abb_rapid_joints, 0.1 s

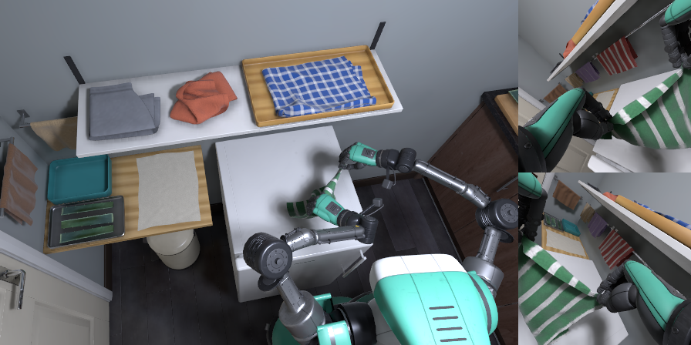R joints 106 47 -86 101 97 -40 3, 564 -25 254, 20 31 -93, 57 73 37, 0, tips 15 37 125, 21 51 126, 4 48 126, -13 47 122, -28 49 110. L joints 147 28 -114 131 77 -101 128, 431 110 252, 32 19 -93, -75 -55 -37, 0, tips 15 -35 126, 22 -49 125, 5 -49 125, -13 -47 121, -27 -49 109. Torso joints 236. Base. Camera 19 432 1360, 45 -13 -88, -19 -98 4
T_ROB_R: MoveAbsJ [105.9,47.4,-85.6,101.0,96.8,-40.4,2.6], vmax, fine, tool0;
T_ROB_R: g_MoveTo 0.0;
T_ROB_R: Set_thumb [15.0,37.0,124.9];
T_ROB_R: Set_index [21.1,50.8,125.7];
T_ROB_R: Set_middle [4.2,47.6,126.1];
T_ROB_R: Set_ring [-12.6,46.9,121.9];
T_ROB_R: Set_little [-28.0,49.3,109.6];
T_ROB_L: MoveAbsJ [146.8,28.1,-113.6,130.6,77.4,-101.4,127.8], vmax, fine, tool0;
T_ROB_L: g_MoveTo 0.0;
T_ROB_L: Set_thumb [15.2,-35.3,125.6];
T_ROB_L: Set_index [22.0,-49.4,125.4];
T_ROB_L: Set_middle [4.6,-49.5,125.4];
T_ROB_L: Set_ring [-12.9,-47.1,121.2];
T_ROB_L: Set_little [-27.1,-48.7,109.0];
Set_torso [235.9];
Set_base [0.0,0.0,0.0];

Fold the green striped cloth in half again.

T_ROB_R: MoveAbsJ [107.7,47.7,-84.0,100.7,98.8,-42.2,2.4], vmax, fine, tool0;
T_ROB_R: Set_thumb [16.4,49.6,120.3];
T_ROB_R: Set_index [20.2,43.8,123.0];
T_ROB_R: Set_middle [4.5,43.4,123.9];
T_ROB_R: Set_ring [-12.6,46.4,121.8];
T_ROB_R: Set_little [-27.7,50.1,109.6];
T_ROB_L: MoveAbsJ [149.5,28.4,-111.6,129.1,79.7,-102.7,124.7], vmax, fine, tool0;
T_ROB_L: Set_thumb [16.1,-51.2,120.9];
T_ROB_L: Set_index [20.7,-41.1,122.3];
T_ROB_L: Set_middle [4.3,-46.6,124.1];
T_ROB_L: Set_ring [-12.9,-47.4,121.6];
T_ROB_L: Set_little [-27.5,-49.4,109.0];
Set_torso [234.7];
Set_base [-0.1,-0.2,0.0];
